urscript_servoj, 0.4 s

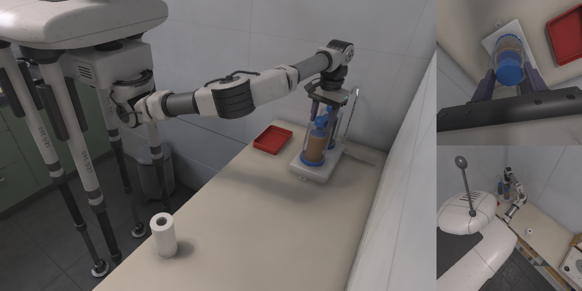R joints 3 108 -89 72 -73 96 -2, 737 340 206, 0 0 -100, -95 31 0, 53. Torso joints 606. Base. Camera 872 -501 658, -44 69 -58, 84 54 0
servoj([0.0536, 1.8887, -1.5560, 1.2532, -1.2702, 1.6813, -0.0380])
rq_move(133)
set_torso([0.606])
set_base([0.000, 0.000, 0.0000])

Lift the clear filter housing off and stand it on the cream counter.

rq_move(231)
